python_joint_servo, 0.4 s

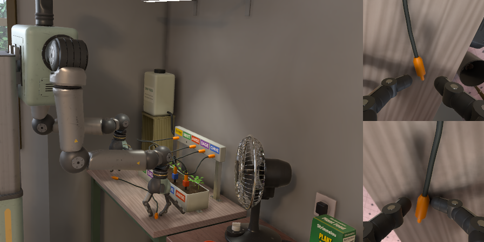R joints -3 1 2 92 -26 -94 39, 419 -235 17, -8 -5 -100, 96 -27 -7, 23, tips 0 -24 146, 23 101 131, 0 17 145, -23 102 129. L joints 0 8 -21 98 33 -103 0, 420 202 60, -9 5 -99, -98 -21 8, 26, tips 0 22 145, 23 -102 129, 0 -21 147, -23 -100 131. Torso joints 918. Base. Camera -318 -1597 751, 51 83 -22, 86 -51 5
right.servo_j([-0.046, 0.017, 0.041, 1.606, -0.446, -1.648, 0.679])
right.gripper.move(0.023)
right.move_thumb(0.000, -0.024, 0.146)
right.move_index(0.023, 0.101, 0.131)
right.move_middle(0.000, 0.017, 0.145)
right.move_ring(-0.023, 0.102, 0.129)
left.servo_j([0.001, 0.146, -0.363, 1.710, 0.574, -1.793, -0.003])
left.gripper.move(0.026)
left.move_thumb(0.000, 0.022, 0.145)
left.move_index(0.023, -0.102, 0.129)
left.move_middle(0.000, -0.021, 0.147)
left.move_ring(-0.023, -0.100, 0.131)
torso.move(0.918)
base.move(0.000, 0.000, 0.000)

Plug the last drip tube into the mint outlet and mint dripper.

right.servo_j([-0.044, 0.022, 0.035, 1.602, -0.462, -1.648, 0.656])
right.gripper.move(0.000)
right.move_thumb(0.000, -0.010, 0.140)
right.move_index(0.023, 0.098, 0.134)
right.move_middle(0.000, 0.002, 0.140)
right.move_ring(-0.023, 0.097, 0.134)
left.servo_j([0.004, 0.104, -0.335, 1.627, 0.558, -1.709, -0.039])
left.gripper.move(0.013)
left.move_thumb(0.000, 0.017, 0.144)
left.move_index(0.023, -0.101, 0.131)
left.move_middle(0.000, -0.015, 0.145)
left.move_ring(-0.023, -0.101, 0.130)
